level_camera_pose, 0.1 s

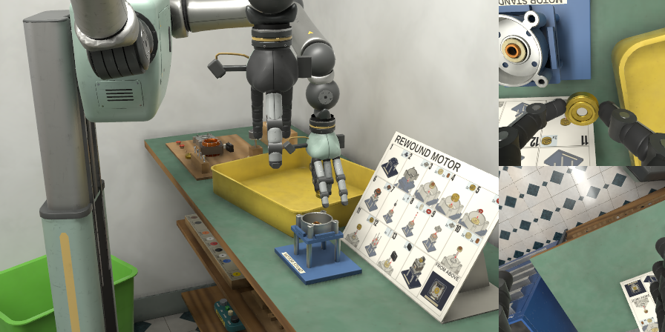R 29 301 988, 0 100 0, 0 0 100, 126, tips 0 -75 145, 23 74 147, 0 74 147, -23 74 147. L 156 576 1493, 0 100 0, -24 0 97, 28, tips 0 24 145, 23 -90 139, 0 -22 147, -23 -90 139. Base. Camera 1528, -1 32 95, 100 3 0
R507575497500600500500500600126t500500500i500500500m500500500r500500500 L539644623500600500476500597028t500500500i500500500m500500500r500500500 B500500500

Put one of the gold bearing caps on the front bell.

L536644610500600500476500597013t500497499m500505498r500501500
